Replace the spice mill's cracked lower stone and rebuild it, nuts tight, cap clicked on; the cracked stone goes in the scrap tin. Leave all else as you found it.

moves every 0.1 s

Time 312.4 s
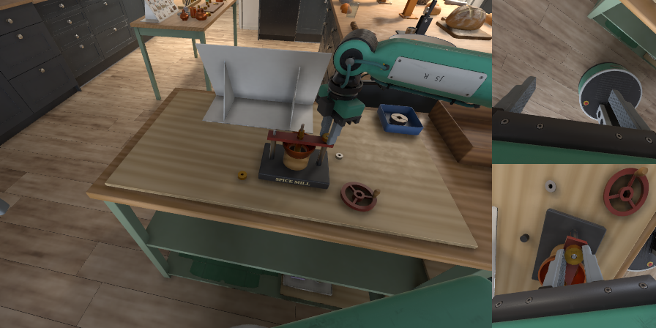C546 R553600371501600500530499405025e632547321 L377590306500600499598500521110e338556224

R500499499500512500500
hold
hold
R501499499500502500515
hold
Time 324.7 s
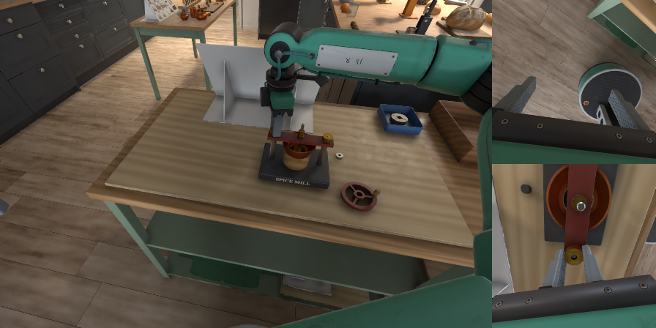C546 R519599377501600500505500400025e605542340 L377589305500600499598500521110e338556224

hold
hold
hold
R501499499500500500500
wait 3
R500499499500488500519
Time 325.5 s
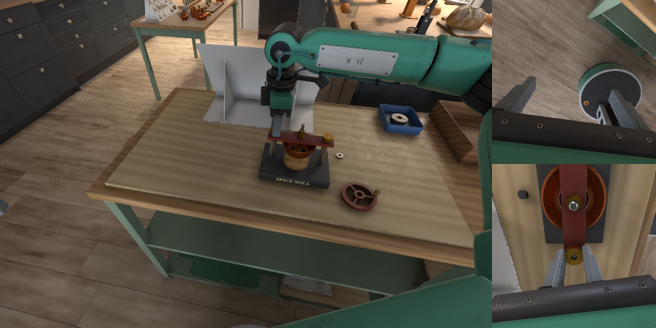C546 R519599377501600500499500400025e605542340 L377590305500600499598500521110e339556224

R500500499500475500500
R500500499500461500500
R501500499500451500500
R501499499500447500500
R501499499500446500500e499503501
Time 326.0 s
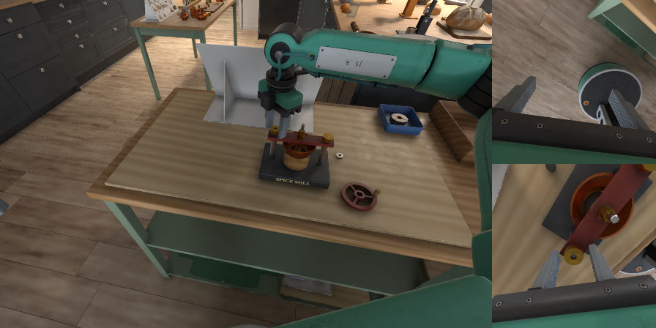C546 R519599377501600500565500424044e605545341 L377590305500600499598500521110e339556224

R501499499500445500500
R501499499500445500500
R501500499500445500500
R501500499500445500500
R501499499500445500500e499503501
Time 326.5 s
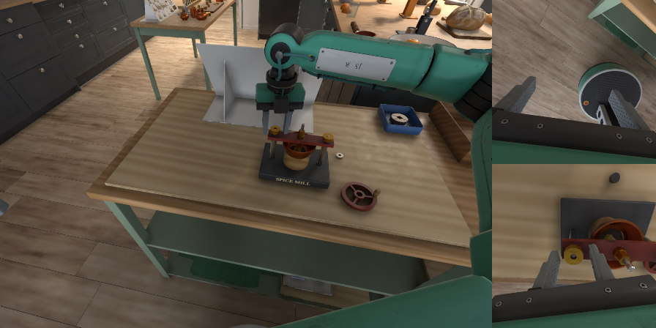C546 R519599377500600500599500514044e605547341 L377589305500600499598500521110e339556224

R501499499500446500500
R501499499500445500500
R501500499500445500500
R501500500500445500500e498501501
R501499500500446500500
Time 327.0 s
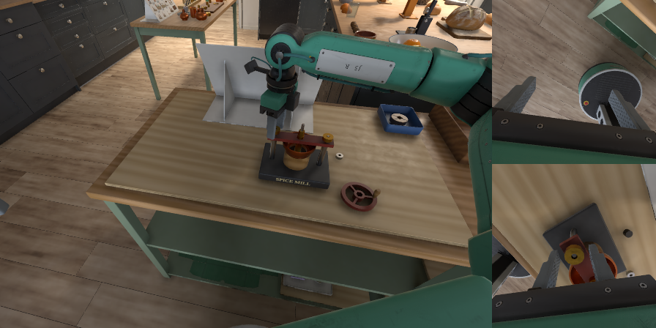C546 R519599377500600500541500591044e605548341 L377590305500600499598500521110e339556224

R500498499500446500500
R501499499500446500500
R501499499500445500500
R501500499500445500500
R501500499500445500500e498500501
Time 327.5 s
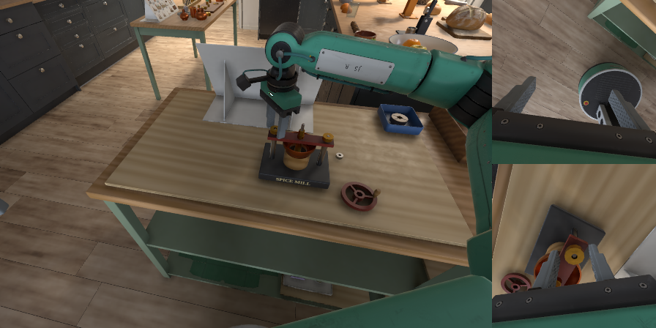C546 R519599377500600500446500584044e605551341 L377589305500600499598500521110e339556224

R501499499500445499500
R501499499500445500500
R500500499500445500500
R501500499500446500500
R501499499500447499500
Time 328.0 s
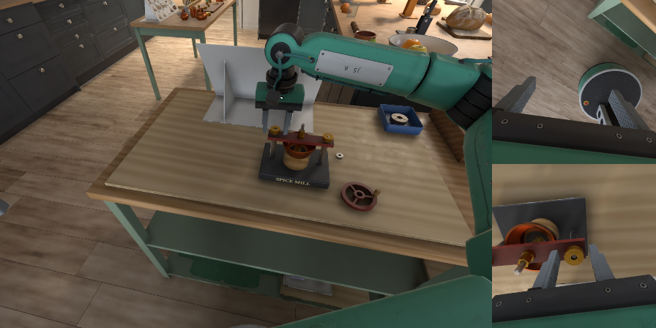C546 R519599377500600500400500500044e605552342 L377589305500600499598500521110e339556224

R501499499500456500500
R501499499500470500460e500499500
R501499500500495500460
R501499500500517500469
R501499500500537500500
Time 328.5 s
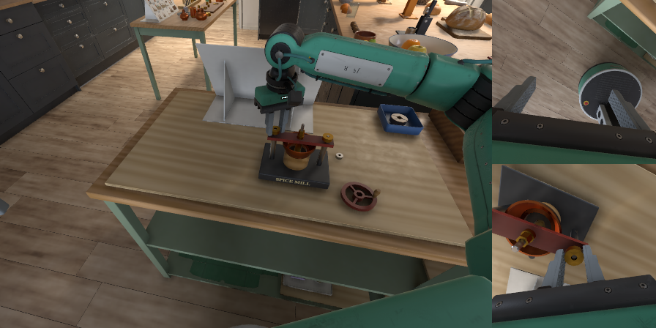C546 R519599377500600500407500463027e605552342 L377590305500600499598500521110e338556224

R501499500500550500500
R501499500500555500500
R501499500500556500500e499495500
R501499500501556500500
R502499500501556500500
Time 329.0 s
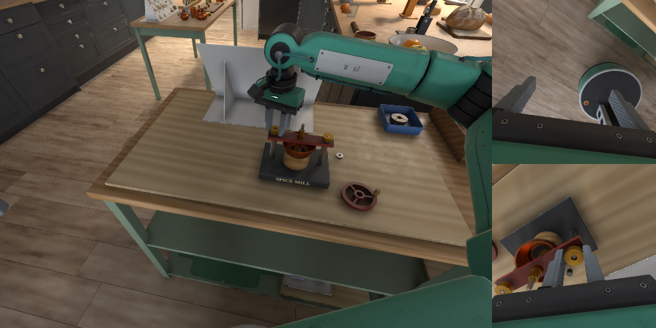C546 R519599377500600500413500550027e605550342 L377590305500600499598500521110e339556224

R502499499500556500500
R502499499500555500500
R502499499501555500500e499495500
R502499499501555500500
R502499499501556500500
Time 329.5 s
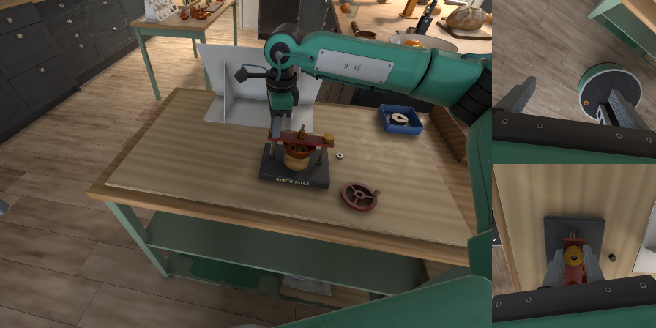C546 R519599377500600500506500600027e605549341 L378590305500600499598500521110e339556224

R502499499501556500500
R502499498501555500500e499496500
R502499498501555500500
R502499498501556500500
R502499498500555500500e498494500
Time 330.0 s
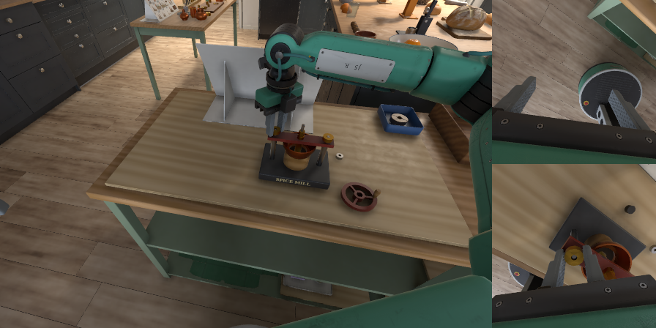C546 R519599377500600500588500547027e605548341 L378590305500600499598500521110e339556223

R502499498500555500500
R501499498500556500500
R501499498500555500500
R501499498500555500500
R501499498500556500500
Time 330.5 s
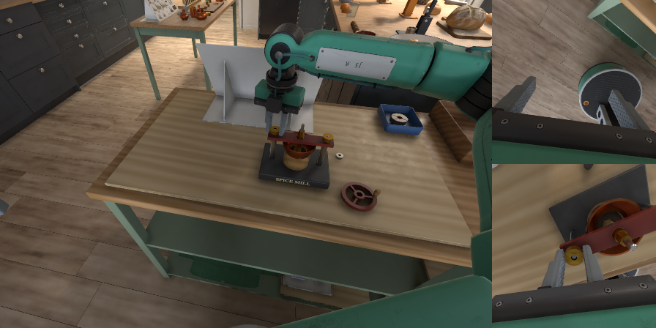C546 R519599377500600500587500451027e605546341 L377590305500600499598500521110e339556224

R501499498500555500500e498494500
R500499498500555500500
R500498498500553500500
R500498498500544501500
R500498498501532501500
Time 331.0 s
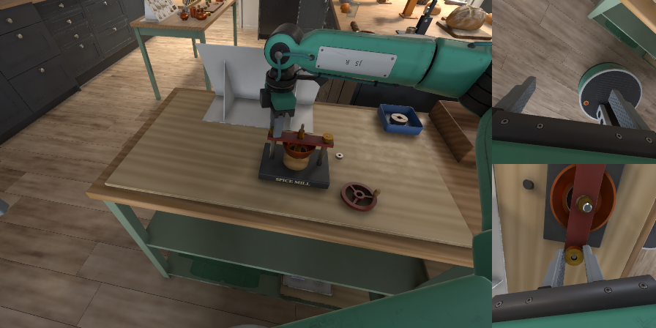C546 R519599377501600500518500402027e605543340 L377590305500600499598500521110e338556224

R500498498501517500500
R500498499500506500500
hold
hold
R500498499500488500517
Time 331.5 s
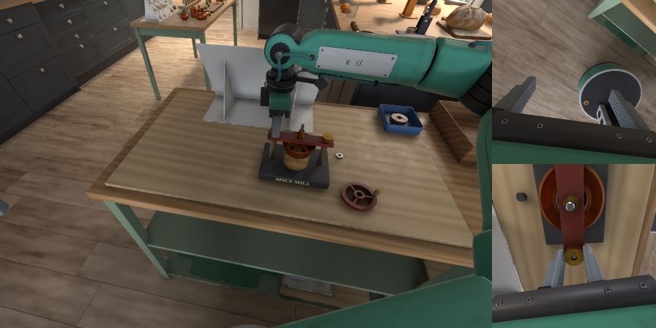C546 R519599377501600500495500400027e605543341 L377590305500600499598500521110e338556224

R500498499500475500500
R500499499500461500500e498500501
R501500499500451500500
R501499499500446500500
R502500499500445500500
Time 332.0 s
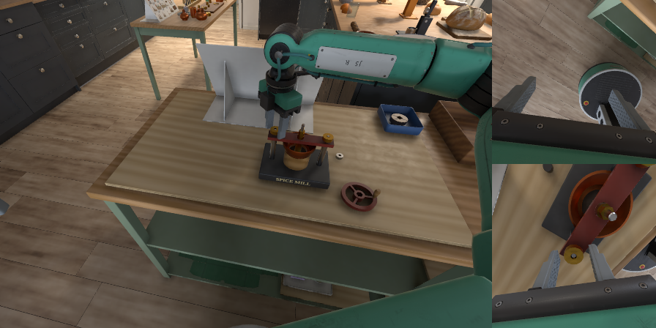C546 R519599377501600500562500422044e605544341 L377590305500600499598500521110e339556224

R501499499500445500500
R501499499500445500500
R501499499500444500500e499503501
R501500499500445500500
R501499499500445500500
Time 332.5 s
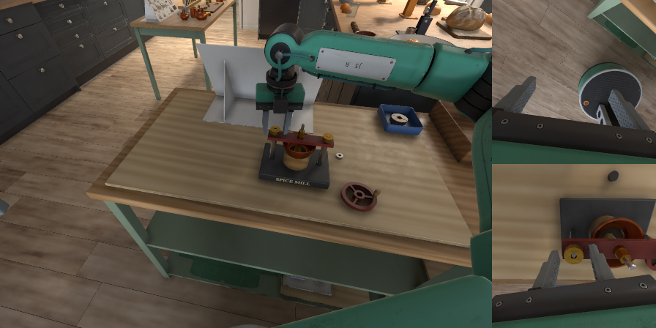C546 R519599377500600500600500501044e605547341 L377590305500600499598500521110e339556224

R501499499500445500500
R501499500500445500500
R501500499500445500500e498501501
R501500499500444500500
R501499499500445500500
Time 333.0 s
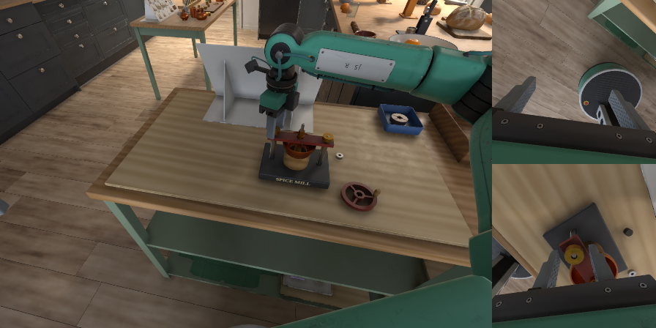C546 R519599377500600500543500590044e605548341 L377590305500600499598500521110e339556224

R501499499500445500500
R501499500500445500500
R501500499500445500500
R501500499500445500500e498501501
R501499499500445500500
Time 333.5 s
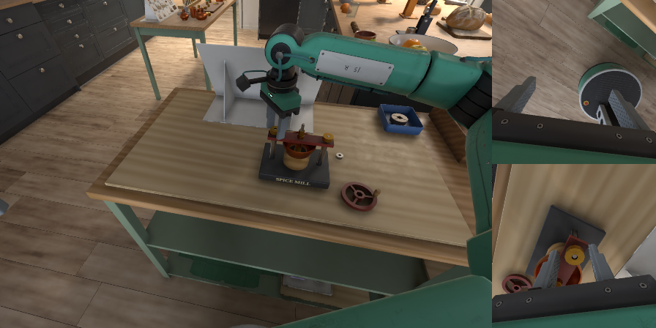C546 R519599377500600500447500585044e605550341 L377589305500600499598500521110e339556224

R501498499500444500500
R501499499500445500500
R501499500500445499500
R501500499500445499500e498500501
R501500499500446500500
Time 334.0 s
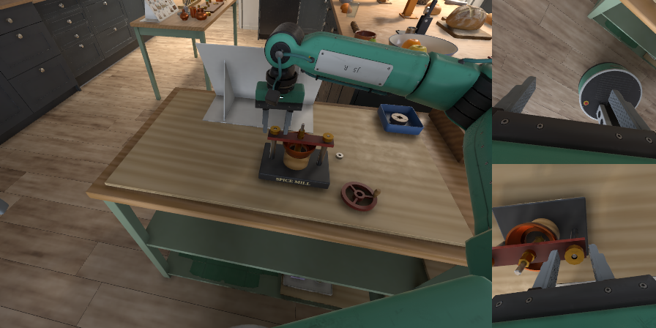C546 R519599377501600500401501511044e605551342 L377589305500600499598500521110e338556224

R501499499500456500500
R501499499500470500460
R501499499500494500460
R501499499500517500465
R501499499500537500500
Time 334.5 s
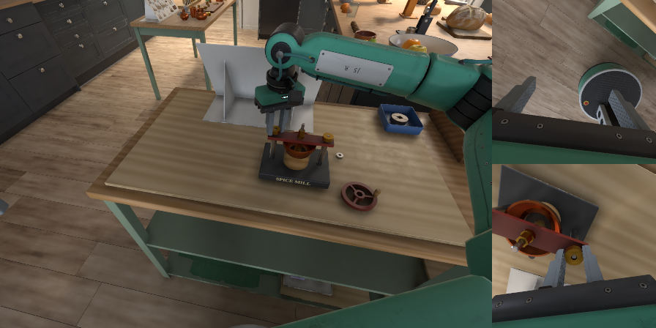C546 R519599377500600500407500463025e605552342 L377589305500600499598500521110e339556224

R501499499500549500500
R501499500500555500500e498497501
R501499500500555500500
R501499500500555500500
R502499499500555500500e499496500
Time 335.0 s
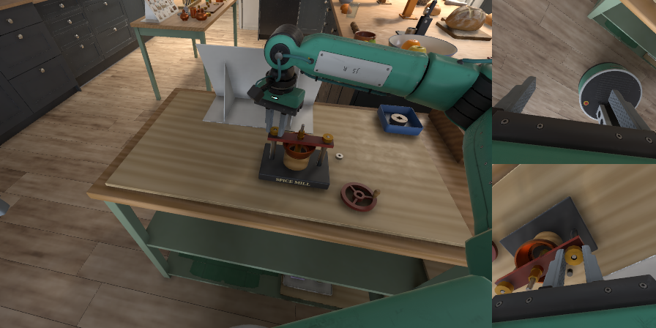C546 R519599377501600500419500559025e605552342 L377590305500600499598500521110e339556224

R502499499501555500500
R502499499500555500500
R502499499500555500500
R502499499501556500500e499496500
R502499499501556500500
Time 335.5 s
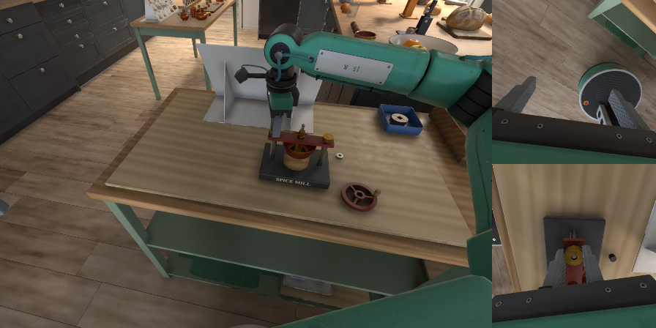C546 R519599377501600500496500600025e605550341 L378590305500600499598500521110e339556224

R502499499501555500500
R502499498501555500500e501496499
R502499498501555500500
R502499498500556500500
R502499498500555500500
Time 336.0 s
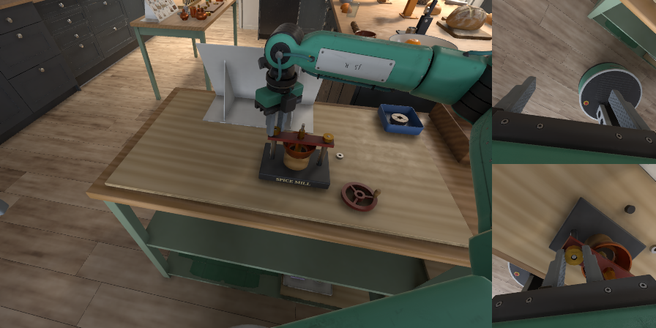C546 R519599377500600500588500547025e605548341 L378590305500600499598500521110e339556223

R502499498500555500500e499496500
R501499498500555500500
R501499498500555500500
R501499498500555500500e498494500
R501499498500555500500
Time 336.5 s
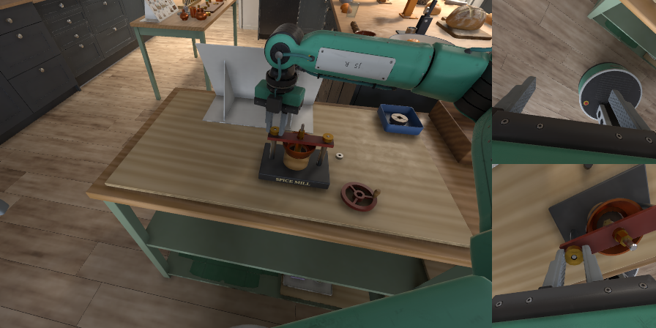C546 R519599377500600500587500451025e605545341 L377590305500600499598500521110e339556223

R501499498501555500500
R501499498501556500500
R500499498500554500500
R500499498500544501500
R500499498501532501500e498495500
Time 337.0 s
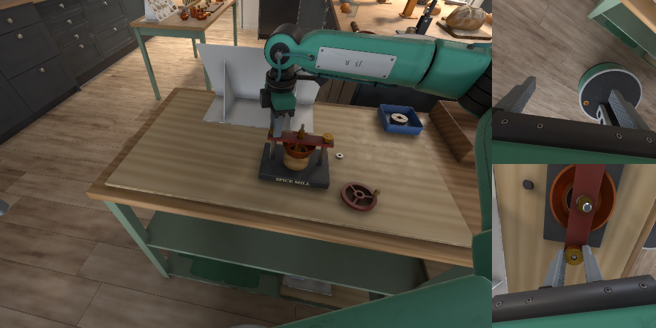C546 R519599377501600500511500401025e605544341 L377590305500600499598500521110e338556224

R500499499501517500500
R500499499500506500500
hold
hold
R500499499500489500519
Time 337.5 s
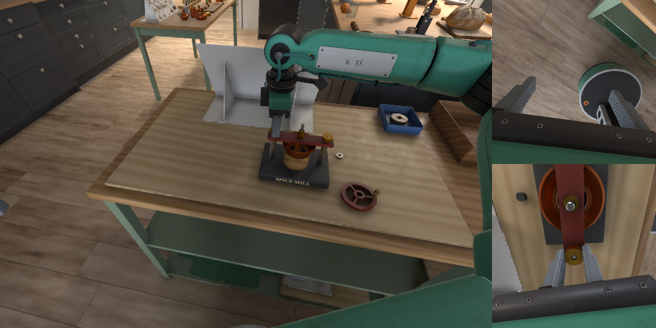C546 R519599377501600500495500400025e605543340 L377590305500600499598500521110e338556224

R500499499500475500500
R501500499500461500500
R501500499500451500500
R501499499500446500500
R501499499500445500500e499503501
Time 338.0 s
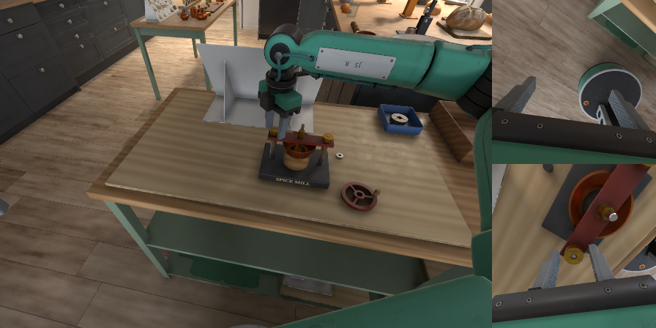C546 R519599377500600500562500422044e605545341 L377590305500600499598500521110e339556224

R501499499500445500500
R501499499500445500500
R501500499500445500500
R501500499500445500500
R501499499500445500500e498501501
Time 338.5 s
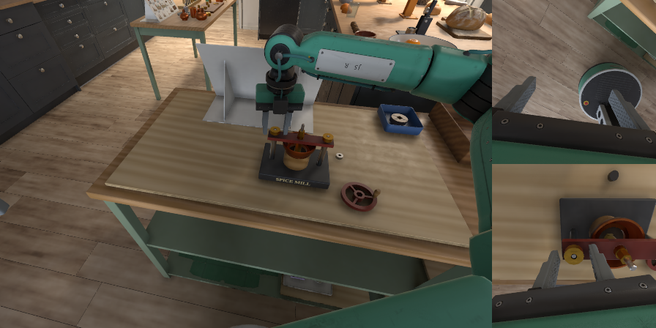C546 R519599377500600500599500511044e605547341 L377590305500600499598500521110e339556224

R501499499500445500500
R501499499500445500500
R501499499500444500500
R501499500500444500500
R501499500500445500500
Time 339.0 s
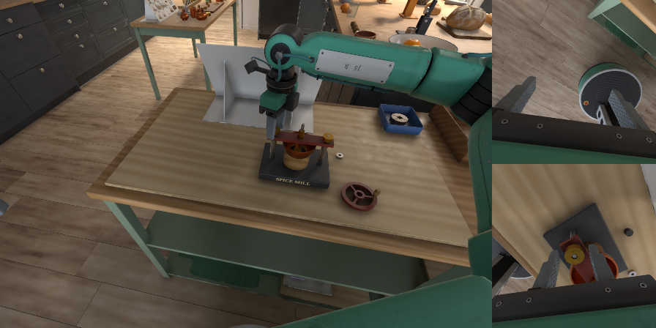C546 R519599377500600500543500590044e605549341 L377589305500600499598500521110e339556224

R501499499500445500500e498500501
R501500499500445500500
R501499499500445500500
R501500499500445500500
R501500499500445500500
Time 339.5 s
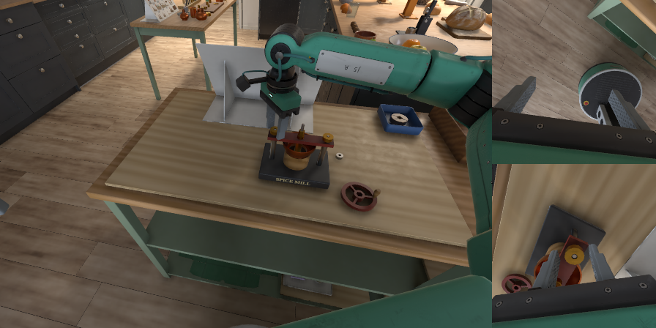C546 R519599377500600500456500590044e605550342 L377590305500600499598500521110e339556224

R501499499500445500500
R501499499500445499500e498500501
R501499499500445499500
R501499499500445500500
R501499499499447500500
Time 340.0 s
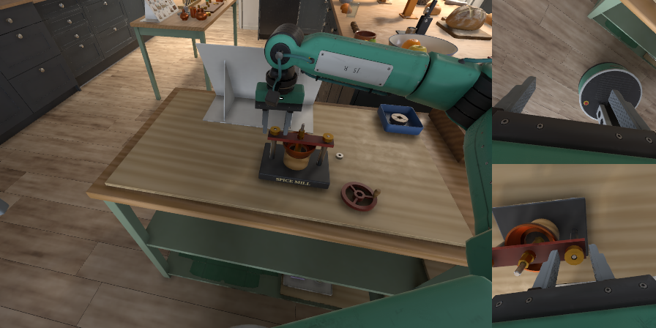C546 R519599377500600500400500501044e605552342 L377590305500600499598500521110e339556224

R501499500500456500500
R501499500500469500460
R501500499500494500460
R501500499500517500460e500498500
R501500499500537500500
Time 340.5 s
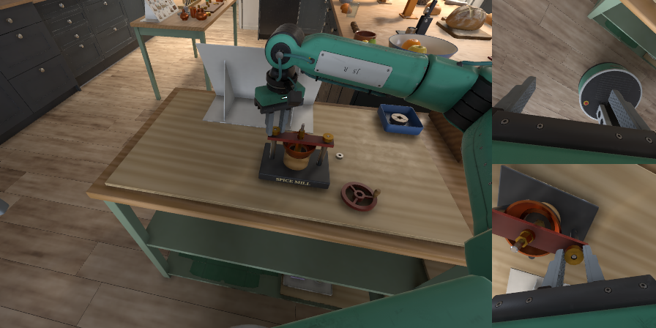C546 R519599377500600500407500463027e605552342 L377589305500600499598500521110e339556224

R501500499500549500500
R501500499500554500500
R501500499500556500500e499495500
R501500499500556500500
R501500499501555500500
